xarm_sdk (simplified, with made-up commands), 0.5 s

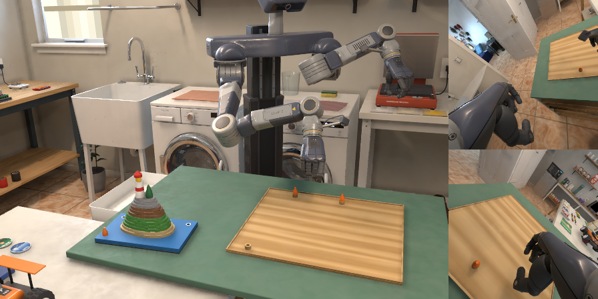R 581 -69 100, 2 3 -100, 92 -40 0, 16, tips 17 24 106, 17 68 107, 6 43 74, -10 40 66, -22 39 59. L 424 299 302, 0 -1 -100, -100 0 0, 22, tips 17 -21 107, 17 -72 108, 7 -44 74, -10 -40 66, -22 -39 59. Base. Camera 1742 -679 657, -91 24 -33, 26 96 -3
right.set_servo_cartesian([581.1, -69.3, 99.7, 179.9, -2.0, 66.3])
right.set_gripper_position(146)
right.move_thumb(16.8, 24.5, 106.2)
right.move_index(17.2, 68.4, 107.2)
right.move_middle(6.1, 43.4, 74.4)
right.move_ring(-9.9, 40.1, 66.1)
right.move_little(-21.6, 39.1, 59.3)
left.set_servo_cartesian([423.8, 299.0, 302.4, 179.7, -0.3, -90.2])
left.set_gripper_position(194)
left.move_thumb(16.6, -21.1, 106.7)
left.move_index(16.6, -72.2, 107.6)
left.move_middle(6.6, -43.7, 73.9)
left.move_ring(-10.1, -40.0, 66.0)
left.move_little(-21.6, -39.0, 59.2)
base.move(0.0, 0.0, 0.0)

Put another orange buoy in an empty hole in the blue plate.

right.set_servo_cartesian([583.5, 16.2, 47.7, 180.1, 0.4, 75.9])
right.set_gripper_position(149)
right.move_thumb(16.9, 24.4, 106.3)
right.move_index(17.2, 68.9, 107.3)
right.move_middle(6.0, 43.7, 74.6)
right.move_ring(-10.0, 40.2, 66.5)
right.move_little(-21.4, 39.0, 59.1)
left.set_servo_cartesian([423.8, 299.7, 302.3, 179.7, -0.3, -90.2])
left.set_gripper_position(198)
left.move_thumb(16.5, -21.0, 106.7)
left.move_middle(6.6, -43.7, 74.0)
left.move_ring(-10.1, -39.9, 66.1)
left.move_little(-20.8, -39.0, 58.4)
